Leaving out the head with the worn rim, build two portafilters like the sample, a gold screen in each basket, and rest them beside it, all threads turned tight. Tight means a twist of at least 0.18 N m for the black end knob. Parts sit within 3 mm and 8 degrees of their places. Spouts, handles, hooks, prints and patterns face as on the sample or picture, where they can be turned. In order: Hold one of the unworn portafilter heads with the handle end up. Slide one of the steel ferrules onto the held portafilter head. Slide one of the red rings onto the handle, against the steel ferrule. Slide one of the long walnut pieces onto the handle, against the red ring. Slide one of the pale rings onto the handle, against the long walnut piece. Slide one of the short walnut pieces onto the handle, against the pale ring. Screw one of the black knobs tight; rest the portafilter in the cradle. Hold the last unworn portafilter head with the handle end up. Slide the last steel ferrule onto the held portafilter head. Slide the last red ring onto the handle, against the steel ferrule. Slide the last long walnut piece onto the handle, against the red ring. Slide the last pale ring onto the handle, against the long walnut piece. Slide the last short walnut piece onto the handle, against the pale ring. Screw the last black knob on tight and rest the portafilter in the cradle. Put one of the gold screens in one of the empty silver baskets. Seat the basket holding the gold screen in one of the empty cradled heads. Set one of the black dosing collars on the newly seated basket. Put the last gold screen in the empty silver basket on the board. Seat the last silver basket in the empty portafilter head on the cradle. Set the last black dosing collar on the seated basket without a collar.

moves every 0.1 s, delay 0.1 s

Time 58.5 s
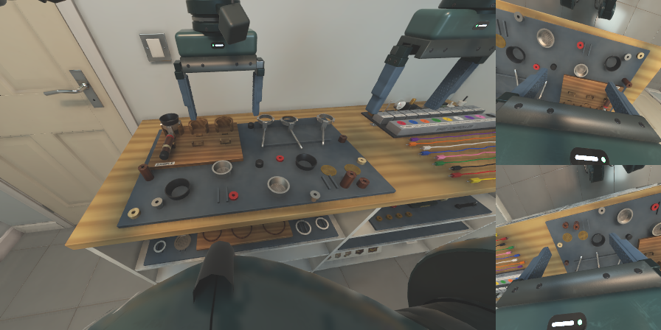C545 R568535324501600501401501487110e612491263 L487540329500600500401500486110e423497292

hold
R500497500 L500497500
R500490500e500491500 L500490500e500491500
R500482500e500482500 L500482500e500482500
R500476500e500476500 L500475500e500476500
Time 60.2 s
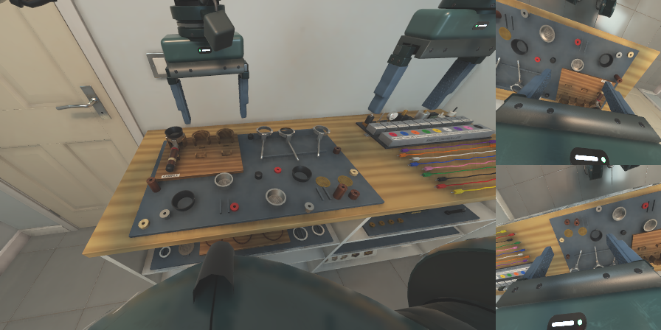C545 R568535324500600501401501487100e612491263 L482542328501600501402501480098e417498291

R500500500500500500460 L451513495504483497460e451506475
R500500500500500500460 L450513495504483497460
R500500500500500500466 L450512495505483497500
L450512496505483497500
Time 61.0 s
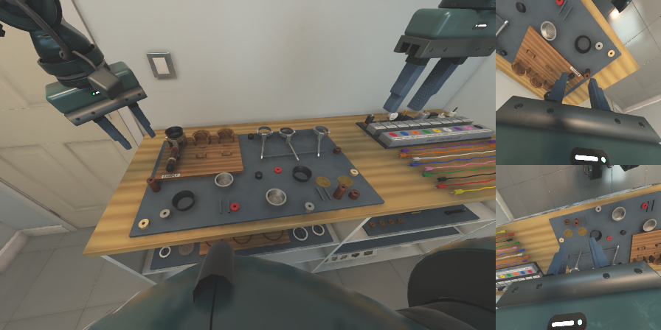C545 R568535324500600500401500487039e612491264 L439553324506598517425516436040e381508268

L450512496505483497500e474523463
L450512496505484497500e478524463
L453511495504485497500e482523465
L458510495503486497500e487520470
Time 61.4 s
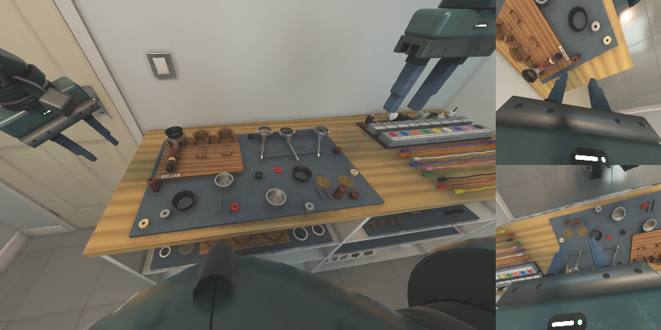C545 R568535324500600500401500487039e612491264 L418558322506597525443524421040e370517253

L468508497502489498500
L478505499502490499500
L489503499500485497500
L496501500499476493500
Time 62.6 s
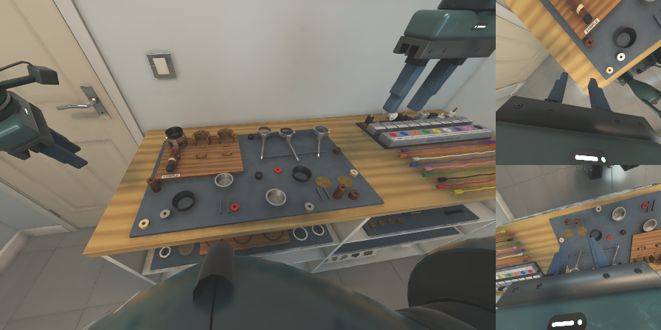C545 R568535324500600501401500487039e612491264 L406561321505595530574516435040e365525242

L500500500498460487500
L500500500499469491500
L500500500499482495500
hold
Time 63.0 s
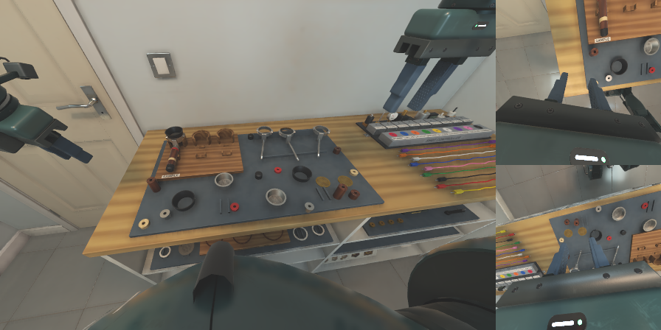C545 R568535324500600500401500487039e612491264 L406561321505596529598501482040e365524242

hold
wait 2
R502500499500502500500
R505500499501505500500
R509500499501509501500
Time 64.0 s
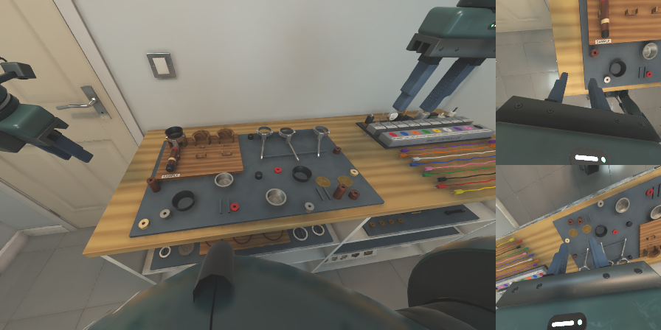C545 R573534324499600503400499505039e615494260 L406561321505596529599500484040e365524242

R522502497502525504500e512513484
R523504497502527505500e513516484
R523507497502529506500
R523509497501531507500
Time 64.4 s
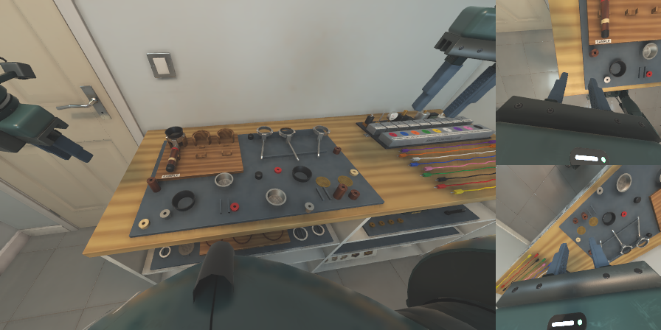C545 R583535322494600508408492539039e620499253 L406561321505596529599500484040e365524242

R521511497500532508500
R518513498499533509500
R514515500498533510500e512528493
R511517501497532510500e511531498
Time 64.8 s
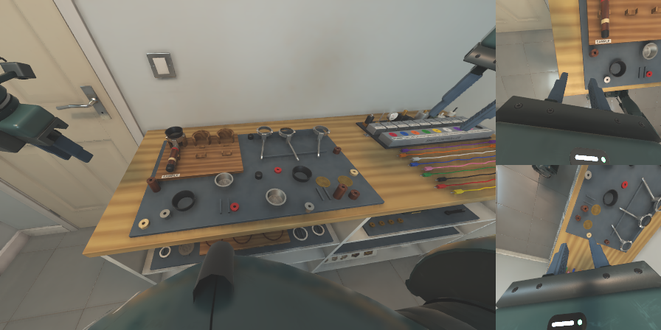C545 R591540321487598513437482576039e625509248 L406561321505596529599500484040e365524242

R506519503496532510500e510532501
R502519505495531510500e508532505
R497518508494530510500e506530509
R492517510493529510500e504527513
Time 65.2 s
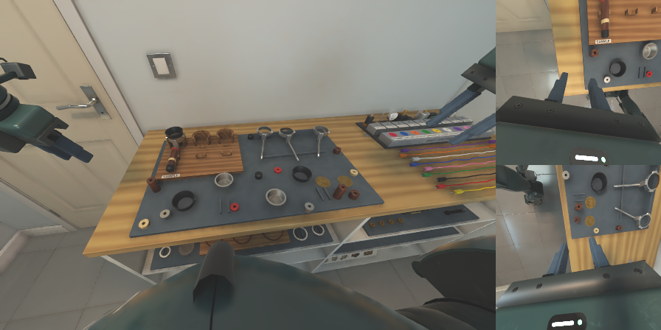C545 R594547322480597516475479595039e630523248 L406561321505596529599500484040e365524242

R487516512493528509500e503526516
R483513513493526508500e501523521
R480511514493525507500e499519522
R478508514493524505500e497515524
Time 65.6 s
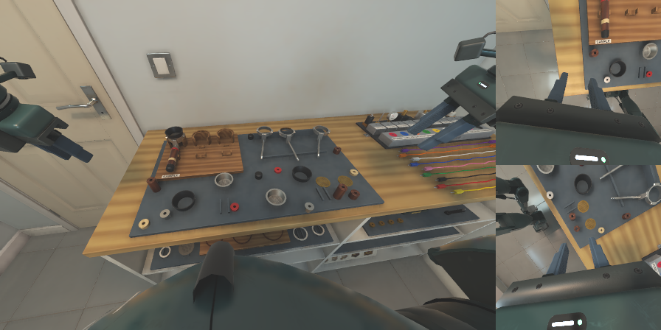C545 R590554327472595517523489597039e631533254 L406561321505596529599500484040e365524242

R477505514494523504500e495512525
R477502514495521503500e494506525 Le501498500
R477501513495520502500e493502524 Le501499500
R477498513496520501500e492498524
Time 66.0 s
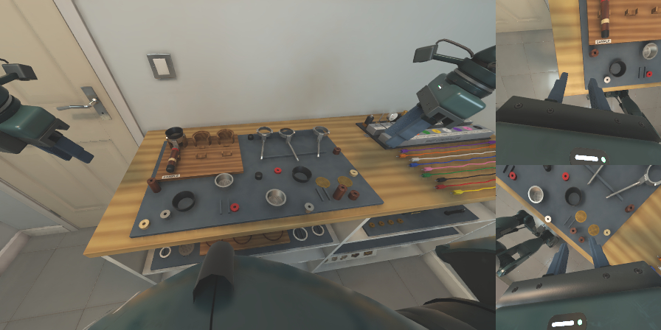C545 R580558333472594518553500585039e629539265 L406562321505596529599500484040e365524242

R478496512497519500500e492495523 Le500498498
R480495510498517499500e492493520 Le500503501
R482494509499516498500e492492518
R484494508499514498500e493490515
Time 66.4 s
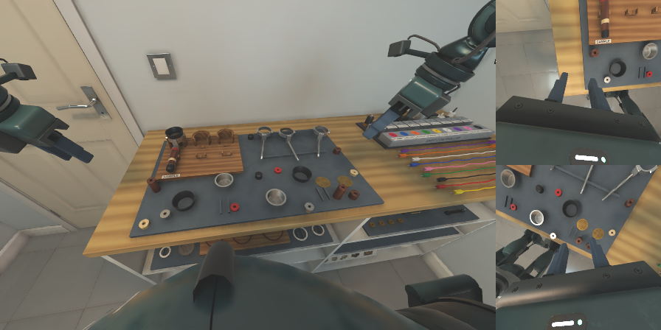C545 R571556338476595520574504567039e626537274 L406561321505596529599500484040e365523242

R487494506500513498500e493489513
R489494505501512499500e494490510
R491495505501510499500e494491509
R493496504501508499500e495492507
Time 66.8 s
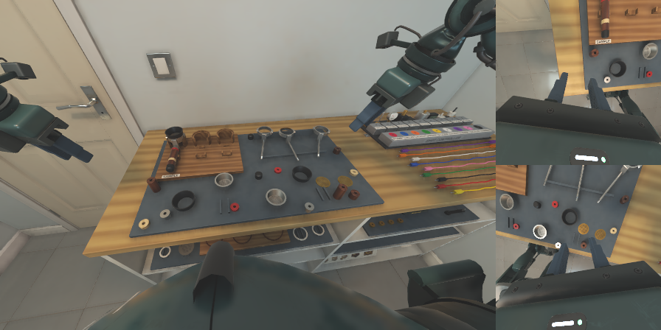C545 R565553341483596524586502552039e623533280 L406561321505596529599500484040e365524242

R495496503501507499500
R497497502501505499500
R498498501
hold
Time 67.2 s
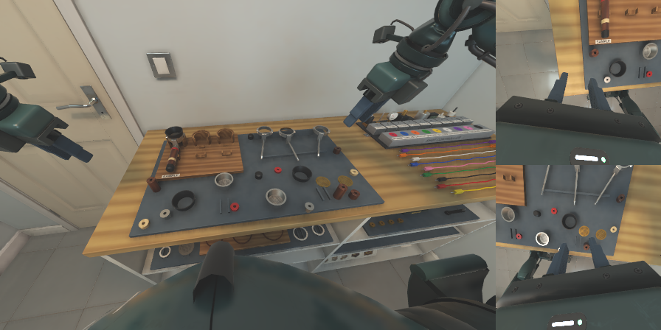C545 R563551342487595527590500543039e621530283 L406561321505596529599500484040e365524242

R500500500
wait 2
B501498495
B502493482
B504485463
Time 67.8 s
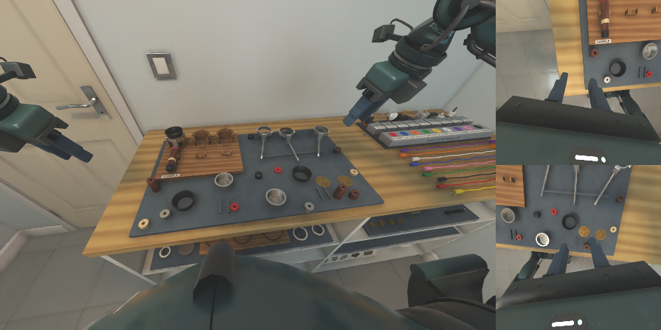C545 R563551342488595527591500542039e621530283 L406561321505596529599500484040e366524242

B506478447
B507474439
B507474438
B506477446
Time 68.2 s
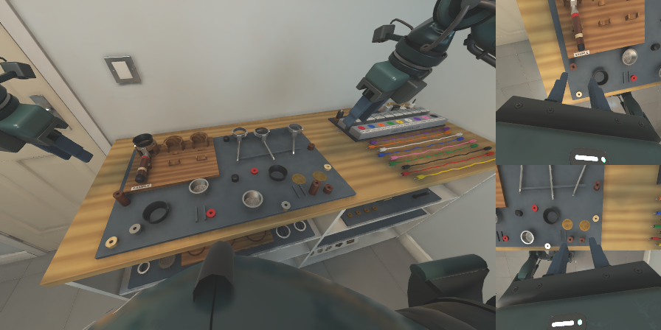C545 R563551342488595527591500542039e624530281 L406561321505596529599500484040e367524246

B504484460
B502492479
hold
hold
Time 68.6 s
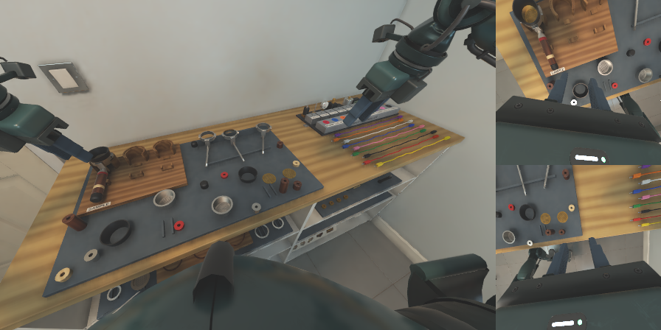C545 R563552342487595527591500543039e621530283 L405561321504596529599501484040e365524242

hold
hold
hold
hold
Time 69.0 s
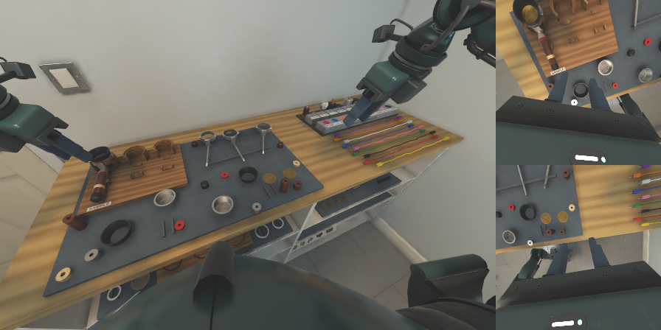C545 R563551342487595527591500542039e621530283 L406561321505596529599500484040e365524242

L507505510501499500500
L515510521501498500500
L524515531501496500500
L528518538502495500500
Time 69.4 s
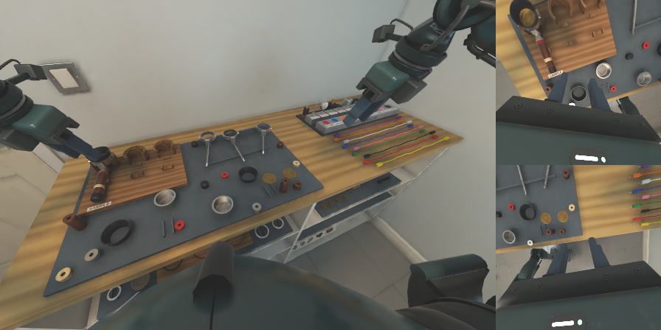C545 R563551342488595527591500542039e621530283 L408562324504595530599500485040e367522246

L531520541503495500500
L531521542503495500500
L531521543503495499500e525492543
L531520543503495499500e528494542
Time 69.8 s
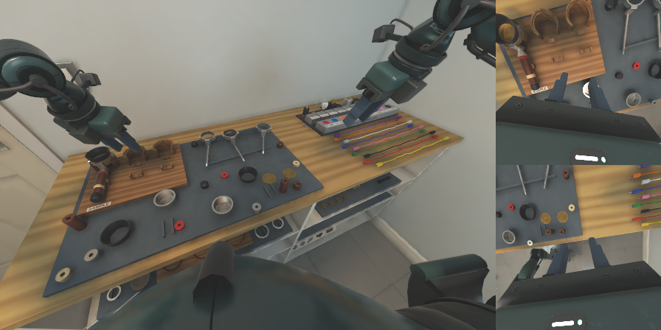C545 R563551342488595527591500542039e621530283 L421571341502594533600501492040e374518264

L531519543504495500500e530501542
L532520542504495500500e533504541
L532520542504495500500
L531520542503495500500
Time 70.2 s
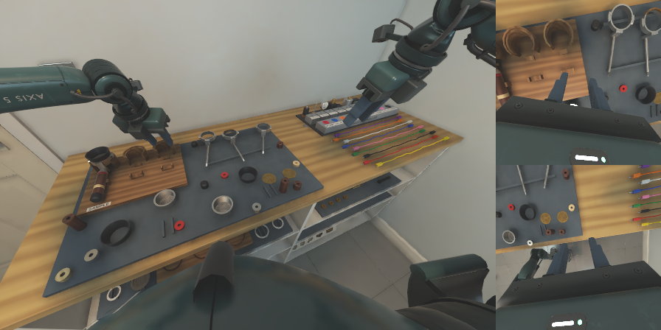C545 R563551342488595527591500542039e621530283 L434580359500593537600501499040e387518281

L531520542503495500500
L531519542503495499500
L529518540503495499500
L526517537503495500500
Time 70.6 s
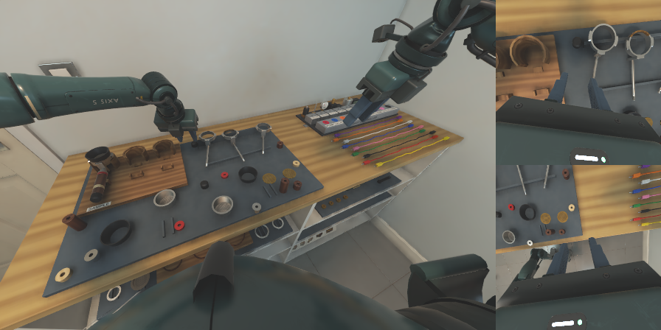C545 R563551342488595527591500542039e621530283 L447588376497592540600500507040e404523296

L520513529503496500500
L514508519
L506503510502499500500
hold
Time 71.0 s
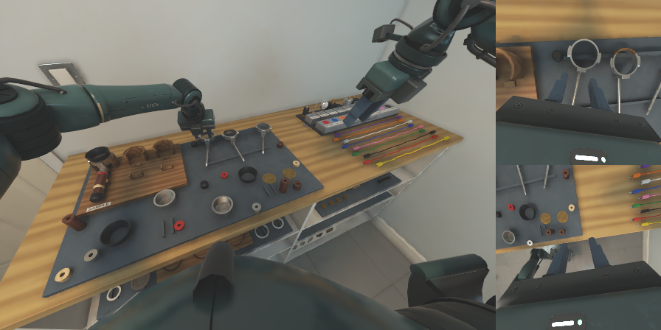C545 R563551342488595527591500542039e621530283 L456594388495590542599500512040e418529303

L499500501
hold
hold
hold
L500511503499499500500
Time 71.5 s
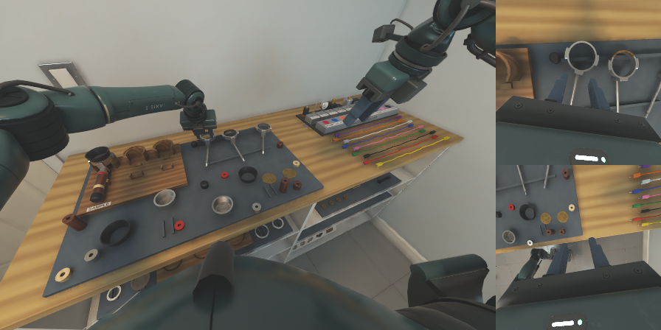C545 R563551342487595527591500542039e621530283 L456594389495590543599500512040e419530303

L501522505499498500500
L501528506
L500526506
L499521505
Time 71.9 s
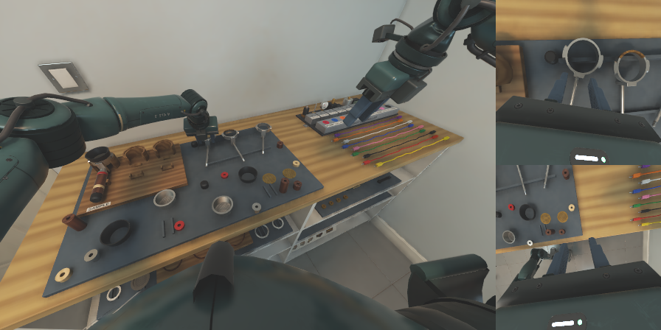C545 R563551342487595527591500542039e621530283 L456603391494590542599500514040e422534305

L499516503
L499508502
hold
hold
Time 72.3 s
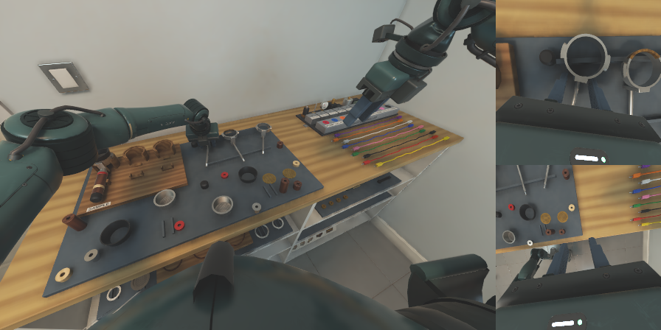C545 R563551342487595527591500542039e621530283 L456608392494590543599500514040e424539305

L501499500500499500460
hold
L500500500500500500500
hold
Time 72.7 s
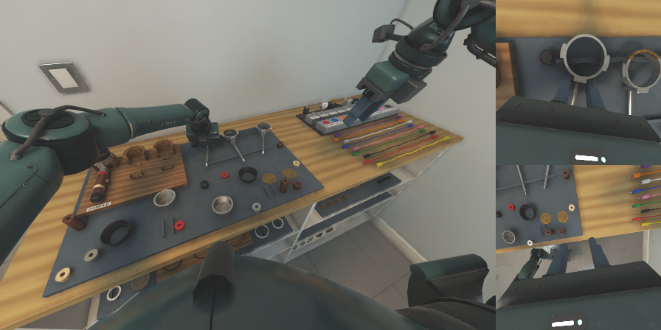C545 R563551342487595527591500542039e621530283 L456608392494590543599500515023e424539305

hold
hold
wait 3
R492507498500496501500 L500488500
R482514496501492501500 L500475498499499499500
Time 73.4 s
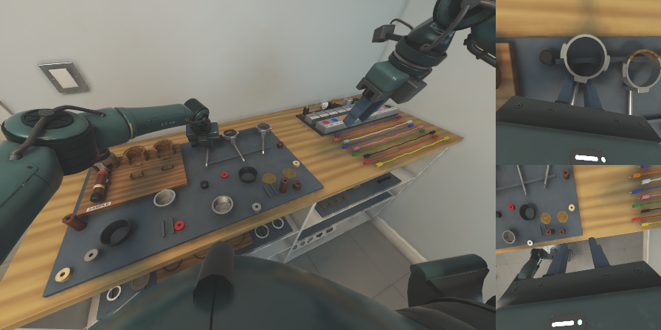C545 R563551342487595527590500543039e621530283 L456608392494590542599500514020e424539305

R473521493502487502500 L500466492497496496500
R466526491502484503500 L500469484494493492500
R463529491502482503500 L500479479492491489500
R463529491502482503500 L499489477491490488500
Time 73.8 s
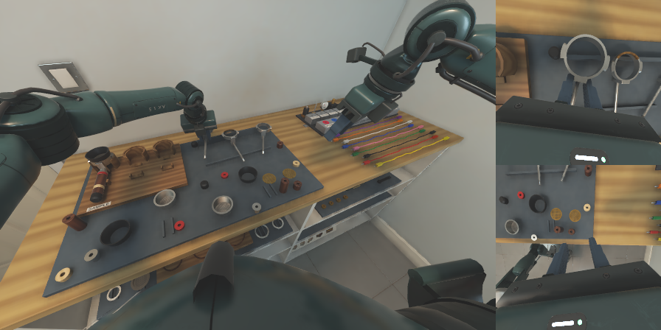C545 R550561339479594526580501560039e621532284 L456596388498593537597493521020e420533304

R463529490502482504500 L499495476491489488500
R463529489502482504500 L500495476491489487500
R463529490502482503500 L500496475490489487500
R463529490502483503500e488507516 L499496475490489488500
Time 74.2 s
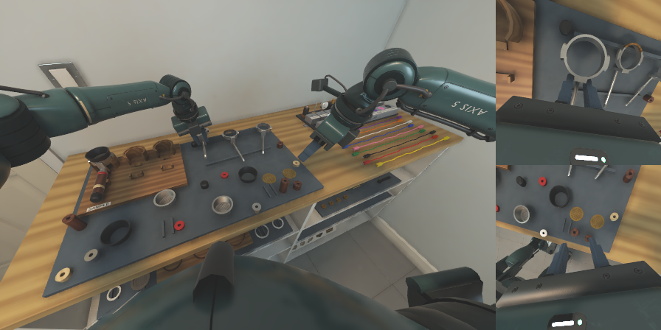C545 R535573335469592522562502579039e618536289 L456593378511596525590480538020e412531301

R463529488502483503500e488507516 L500496476490489488500
R464528486502482504500 L500495476491489487500e480499490
R464529482502482504500 L500495476491489487500
R466528480502483503500 L500494477491490488500
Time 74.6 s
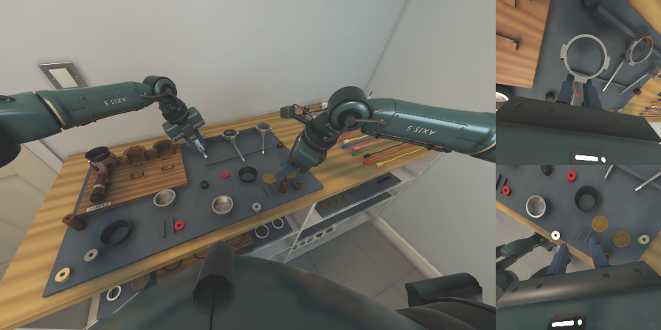C545 R519586330460590515539502592039e613540296 L456592367525596515578471555020e403531297

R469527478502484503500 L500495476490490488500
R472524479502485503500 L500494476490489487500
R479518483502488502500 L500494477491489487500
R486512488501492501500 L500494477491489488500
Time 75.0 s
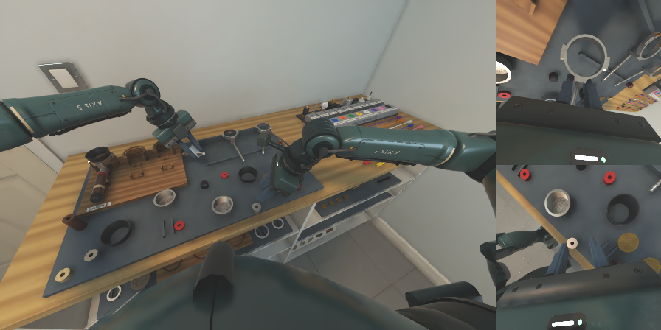C545 R506597322454588508517500598039e606546302 L456590357540591507562467571020e394533292

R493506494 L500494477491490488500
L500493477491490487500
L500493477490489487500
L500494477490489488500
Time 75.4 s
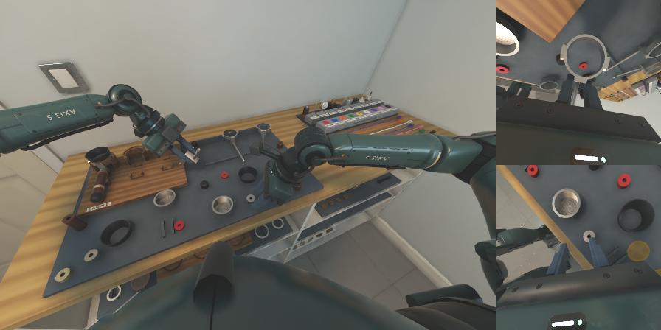C545 R504599319453588506513500599039e604548304 L456588349553584503547467582020e386535284

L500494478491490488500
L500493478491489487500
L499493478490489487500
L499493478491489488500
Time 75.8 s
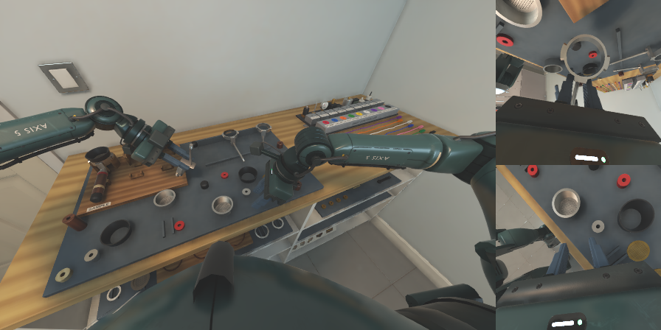C545 R504599319453588506513500599039e604548304 L456585338569572502524474593020e378538276

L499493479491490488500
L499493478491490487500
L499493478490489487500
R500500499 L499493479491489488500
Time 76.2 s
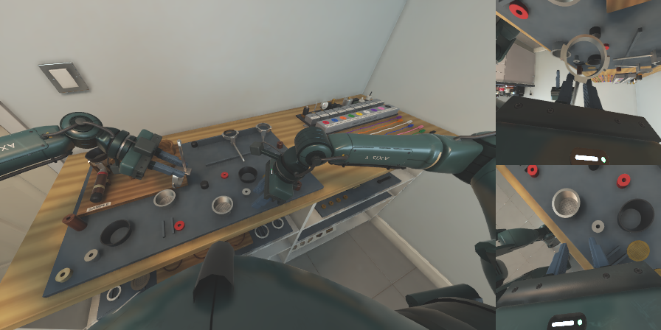C545 R504599319453588506513500599039e604548304 L456582329581559505505484599020e372541265

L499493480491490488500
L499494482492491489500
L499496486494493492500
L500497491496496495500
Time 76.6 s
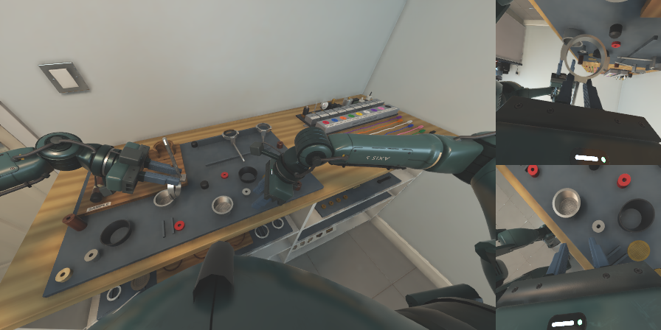C545 R504599319453588506513500599039e604548304 L455580322587548510491496599020e367543254

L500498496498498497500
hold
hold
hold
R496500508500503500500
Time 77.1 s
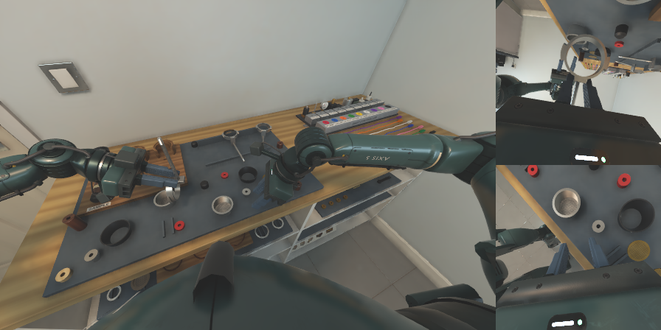C545 R504599319453588506513500599039e604548304 L455579320589543513486500599020e366544250

R492499516500508500500
R488499520500513501500
R487499521500516501500
R488499519500516500500
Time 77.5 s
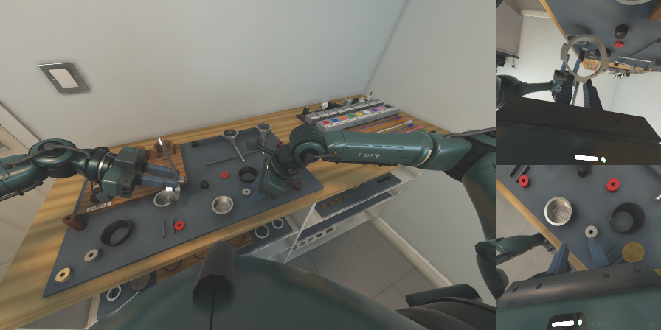C545 R501599324453588511523500597039e601549306 L455579320589544512486500599020e366544250

R490498516501514500500
R493499512501511500500
R496499508500508500500
R498500505
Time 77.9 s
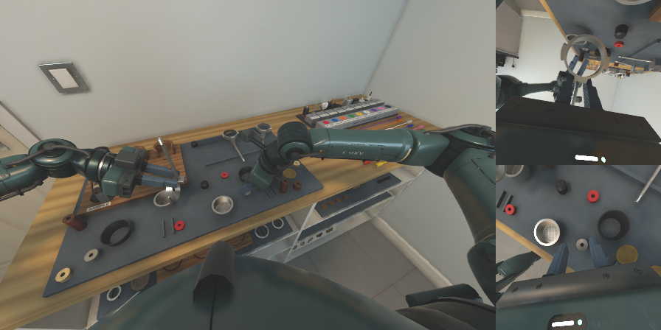C545 R497598331456588520542500591039e595549310 L455579320589544512486500599020e366544251

hold
hold
R500500499
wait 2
R500509500500501500500
